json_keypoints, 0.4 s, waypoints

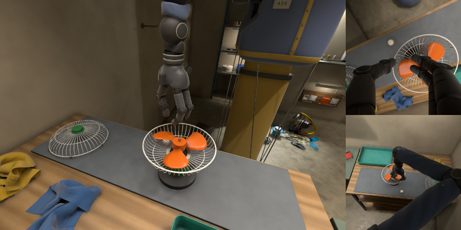R 705 -330 202, -1 1 -100, 38 92 1, 36, tips 0 -30 176, 15 29 178, -15 29 178. Base. Camera 1147 -139 490, -79 -34 -51, -41 91 4
{"arm": {"points": [706.3, -331.5, 322.0, 694.7, -356.2, 201.8, 716.2, -304.2, 202.3], "thumb": [0.0, -29.5, 176.1], "index": [15.2, 29.4, 177.6], "middle": [-15.2, 29.0, 177.6]}, "base": [0.0, 0.0, 0.000]}

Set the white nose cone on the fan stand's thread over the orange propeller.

{"arm": {"points": [665.3, -367.6, 298.7, 668.2, -394.8, 178.4, 659.8, -337.8, 179.1], "thumb": [0.0, -30.6, 176.2], "index": [15.2, 29.4, 177.8], "middle": [-15.2, 30.1, 177.8]}}
